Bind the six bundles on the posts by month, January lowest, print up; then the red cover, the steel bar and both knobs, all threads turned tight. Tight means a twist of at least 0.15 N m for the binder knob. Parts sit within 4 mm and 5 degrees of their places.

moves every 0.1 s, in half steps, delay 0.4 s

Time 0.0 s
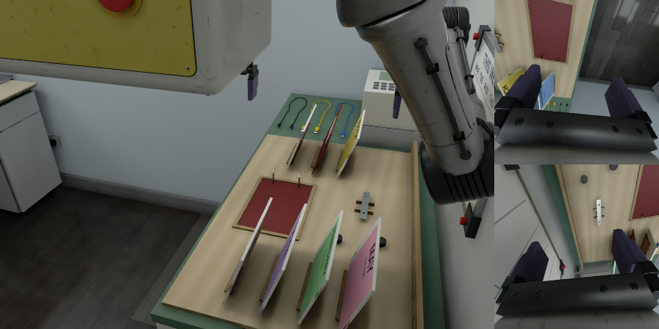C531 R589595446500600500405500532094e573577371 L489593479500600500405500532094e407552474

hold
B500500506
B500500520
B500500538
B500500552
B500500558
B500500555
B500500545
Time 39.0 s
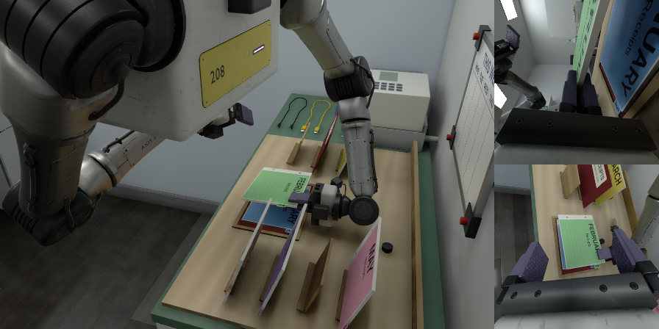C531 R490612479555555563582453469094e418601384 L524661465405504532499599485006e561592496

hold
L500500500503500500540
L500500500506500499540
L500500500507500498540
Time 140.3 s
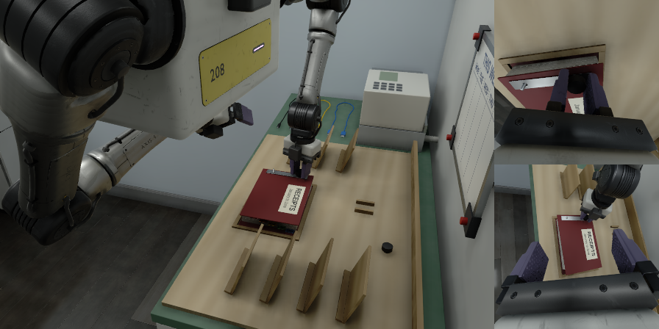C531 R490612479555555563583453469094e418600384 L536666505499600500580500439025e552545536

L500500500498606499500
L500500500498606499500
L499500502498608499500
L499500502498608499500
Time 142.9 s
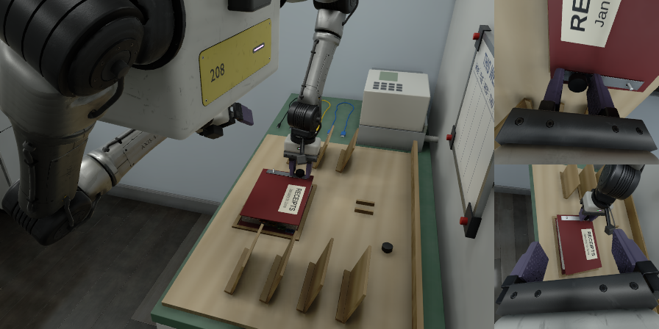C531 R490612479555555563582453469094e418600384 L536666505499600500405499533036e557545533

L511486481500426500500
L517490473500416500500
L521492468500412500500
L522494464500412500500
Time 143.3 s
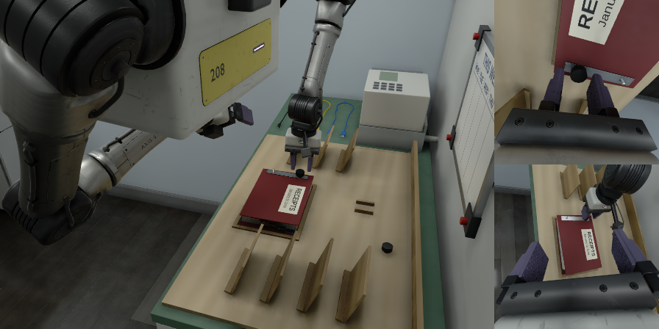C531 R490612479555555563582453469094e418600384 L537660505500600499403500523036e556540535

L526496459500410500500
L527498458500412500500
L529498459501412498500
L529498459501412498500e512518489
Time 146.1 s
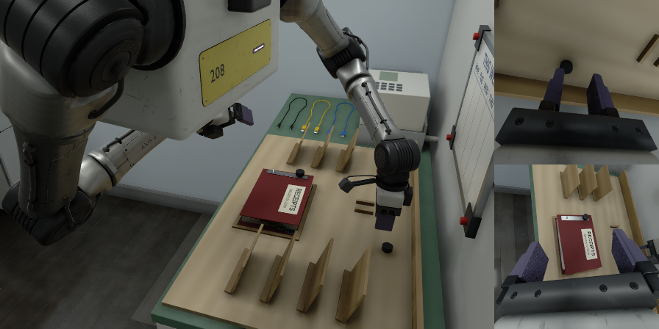C531 R490612479555555563582453469094e418600384 L579661441500600501519499598036e559579513

L501502498501480498500
hold
hold
hold
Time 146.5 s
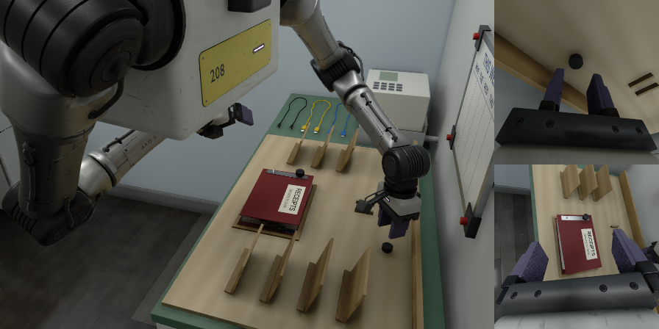C531 R490612479555555563583453469094e418600384 L581663437500600500472500596036e555587508

L499520502
L500540500
L498552499498502499500
L500556500498502499464
L500548503
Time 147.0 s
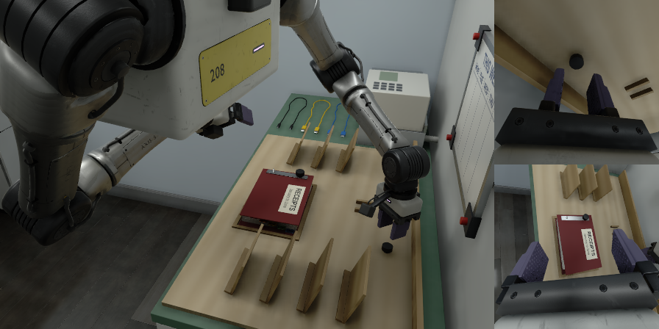C531 R490612479555555563582453469094e418600384 L582663437500600501463499593036e555587508

L500534500
L501518498
hold
hold
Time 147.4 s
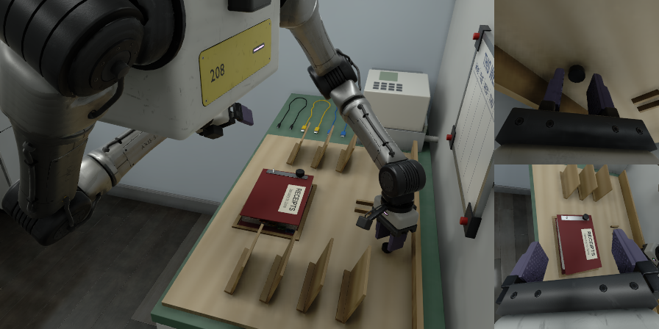C531 R490612479555555563582453469094e418600384 L582673437500600500464500593036e552591504

L496484505500498500500
L487464515500496500500
L469450537500494500500
L451448558500492500500e489446569
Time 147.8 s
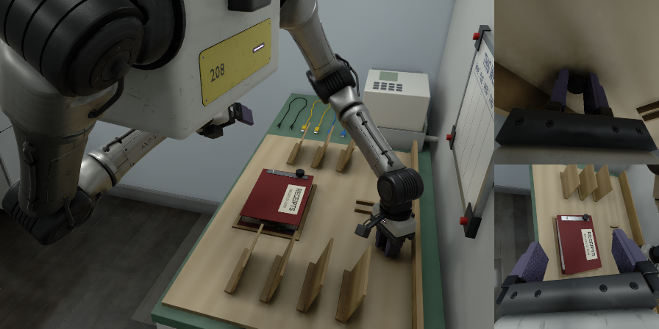C531 R490612479555555563583453469094e418600384 L582678437501600500464500593025e552593502

L437454573499492502500
L434464580499492502500
L432474582500492500500
L429478582500492500500
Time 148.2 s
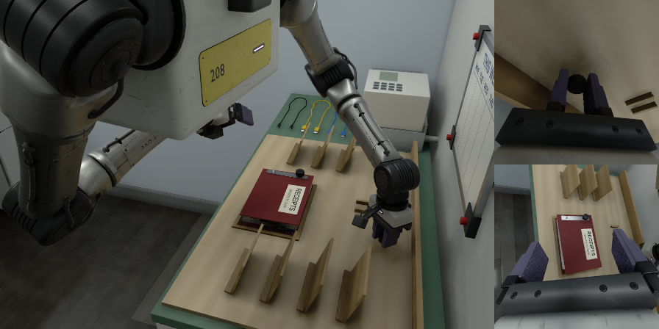C531 R490612479555555563582453469094e418600384 L578671441501600500461500592025e550589509

L428482583500492500500
L428486583502492501500
L428490583502492501500
L431492583500492500500
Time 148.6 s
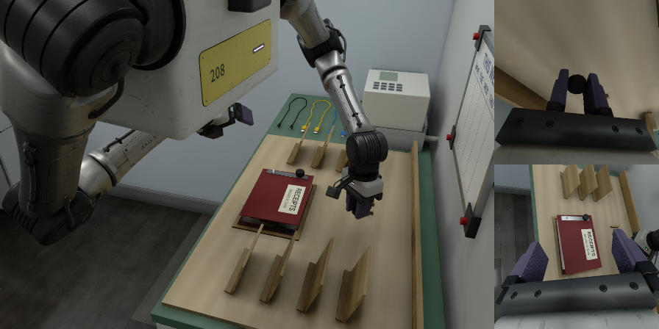C531 R490612479555555563583453469094e418600384 L564663457501600500456500590025e546574525

L430494585500492500500
L427496585499492502500
L427498585500492500500
L431500583502492501500e504464508
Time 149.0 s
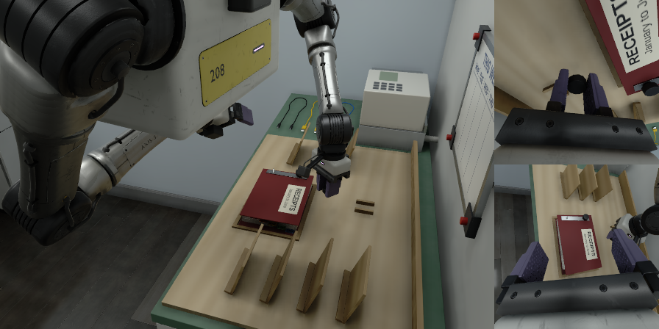C531 R490612479555555563583453469094e418600384 L548660476501600500450500587025e543558535

L432502579502492501500
L440504572500492500500
L451508556500492500500
L469510537500494500500
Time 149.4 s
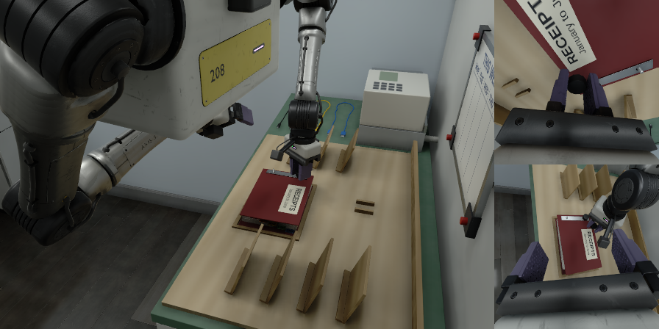C531 R490612479555555563583453469094e418600384 L534659492500600500446501584025e543545539

L486506517500496500500
hold
hold
hold
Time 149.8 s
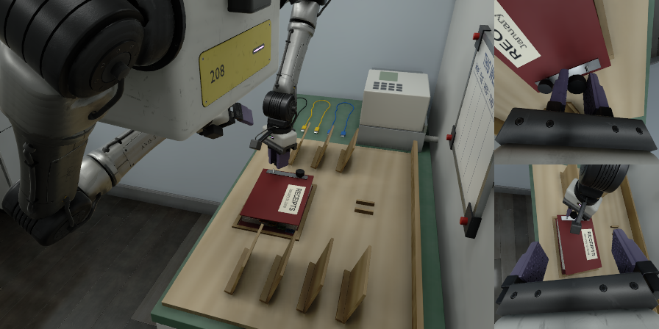C531 R490612479555555563583453469094e418600384 L519659509500600500440500580025e541541541

L500510500
L500520500
L500522500
L500518500
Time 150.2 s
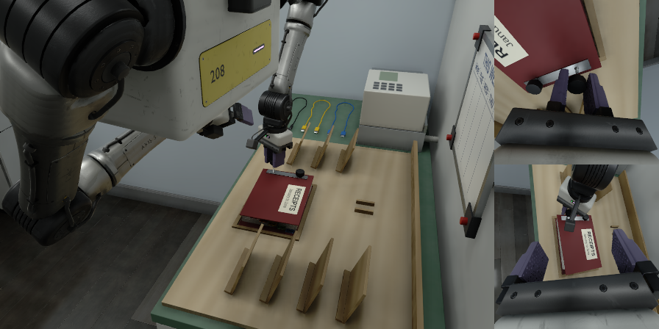C531 R490612479555555563582453469094e418600384 L517660511500600500439500579025e540541541

L502514501
L500512500
L502508501
hold
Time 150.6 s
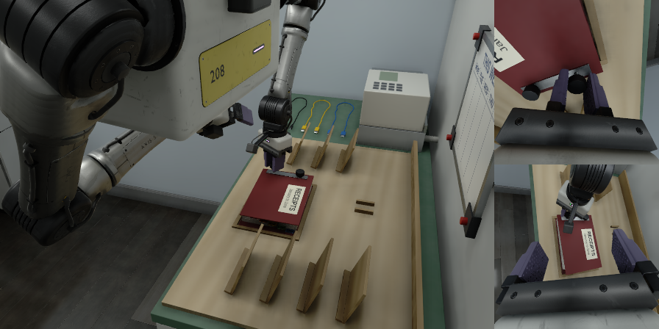C531 R490612479555555563583453469094e418600384 L517664512500600500439500579025e537544541

hold
L500500500
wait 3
L502502501501544498500
L502502501501590498500
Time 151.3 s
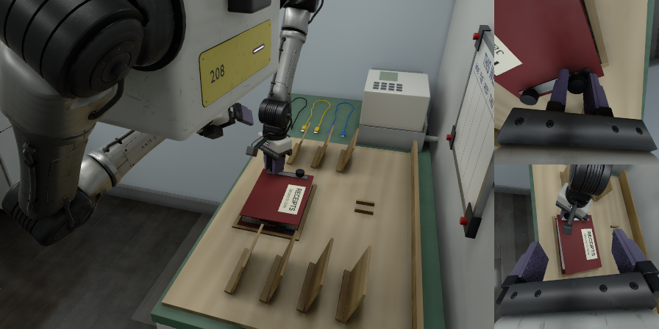C531 R490612479555555563582453469094e418600384 L517666511500600500439500579025e536546541

L502504501500606500500
L502504501500606500500
L502504501501608498500
L502504501501608498500
L502504501500606500500
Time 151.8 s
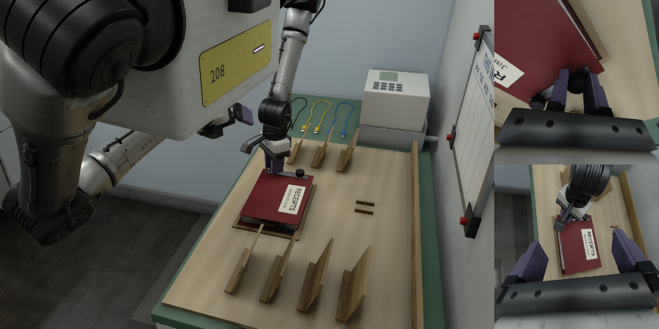C531 R490612479555555563582453469094e418600384 L517666511500600500458500591025e537546541

L500504503501608498500
L500504503501608498500
L500504503501606498500
L500504503501608498500
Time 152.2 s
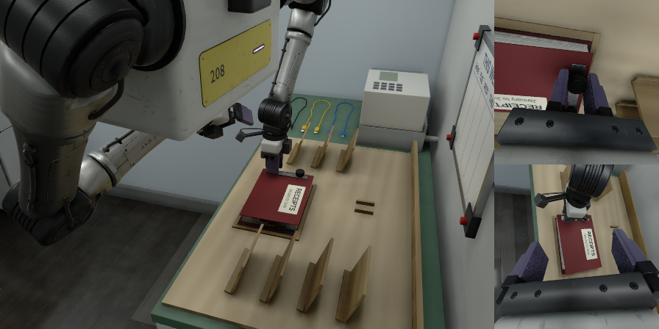C531 R490612479555555563582453469094e418600384 L517666511500600500545500589025e541547540

L502504504501608498500
L502504504501608498500
L502504504501608498500
L502504504501608498500
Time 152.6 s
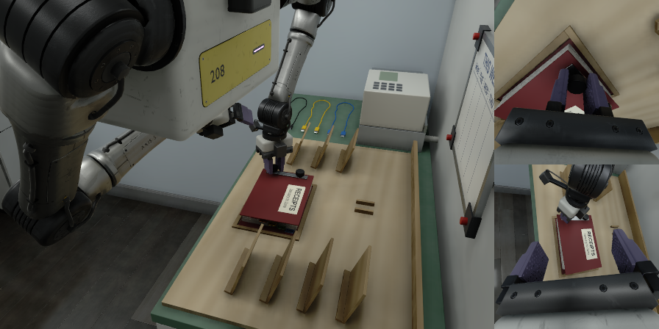C531 R490612479555555563582453469094e418600384 L517666511500600500595500530025e543547539

L502504504501608498500
L503504503501608498500
L503504503501608498500
L503504503501606498500
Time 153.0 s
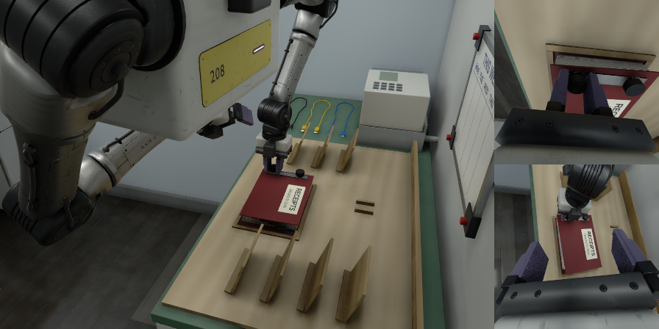C531 R490612479555555563582453469094e418600384 L517666511500600500588500452025e545548538

L503504503501606498500
L503504503500608500500
L503504503500608500500
L503504503498608499500
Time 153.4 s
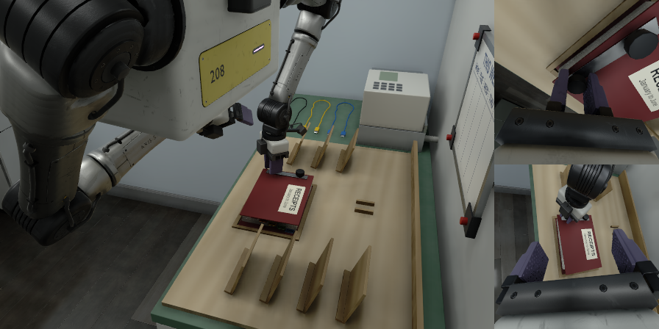C531 R490612479555555563583453469094e418600384 L517666511500600500526500403025e547548537

L503504503498608499500
L503504503501608498500
L504504501501608498500
L504504501501608498500e515506492
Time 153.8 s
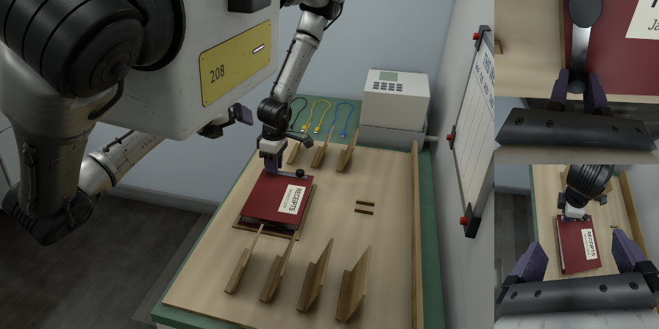C531 R490612479555555563582453469094e418600384 L517666511500600500449500414025e549549536

L504504501501606498500
L503504500501608498500
L502504501501600498510
L502504501501562498509
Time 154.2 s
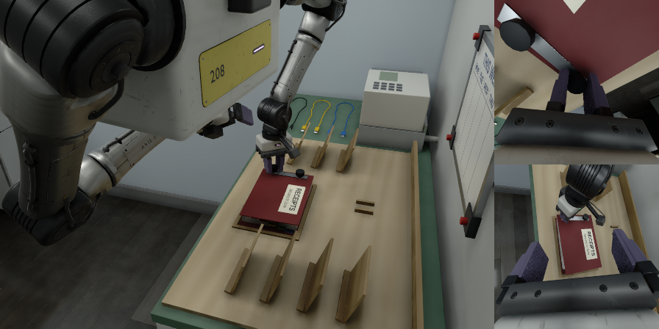C531 R490612479555555563582453469094e418600384 L517666512500600500405500468025e550549535

L502504501500524500500
L500502500
L501498498500498500500
L501498498501484498500
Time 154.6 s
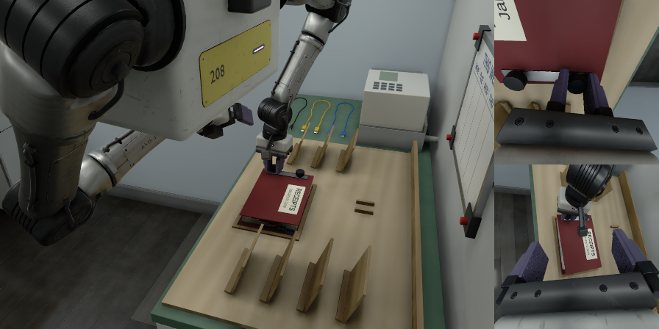C531 R490612479555555563582453469094e418600384 L517666512500600500415500552025e553550534

L498498499500464500500
L497498500498434499500
L500498500500408500500
L500500500500398500500
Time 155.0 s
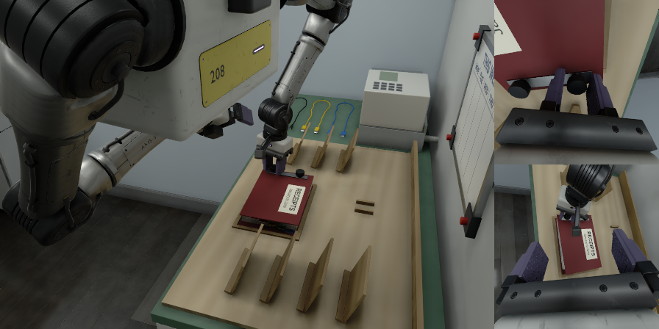C531 R490612479555555563582453469094e418600384 L517666512500600500420500561034e553550534

L500500500500396500500
L500500500500394500500
L500500500500392500500
L500500500498394499500
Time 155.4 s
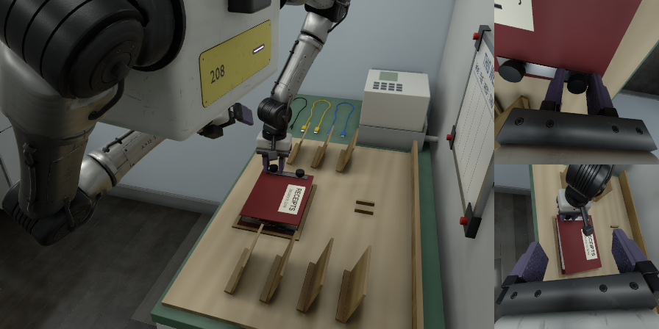C531 R490612479555555563583453469094e418600384 L517666512500600500402500518034e552549534

L500500500498394499500
L500500500500394500500
L500500500500396500500
L500500500500396500500
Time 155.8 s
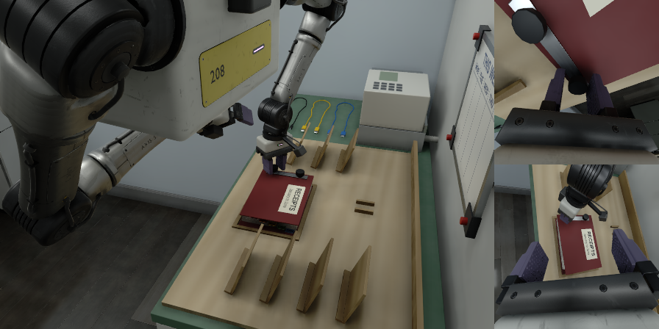C531 R490612479555555563582453469094e418600384 L517666511500600500419500442034e550549535

L500500500500394500500
L500500500500392500500
L500500500500394500500
L500502500498394499500
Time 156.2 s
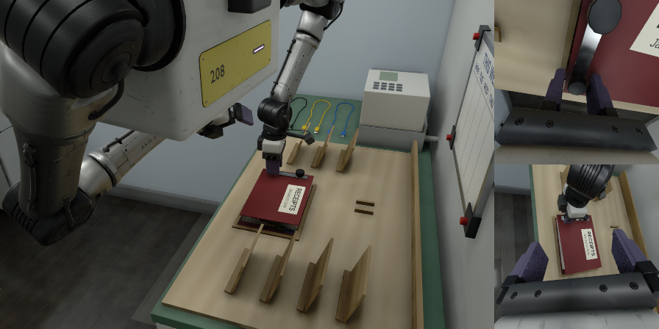C531 R490612479555555563582453469094e418600384 L517666511501600500485500401034e548548536

L500500500498394499500
L500500500499394502500
L500500500499396502500
L500500500500396500500
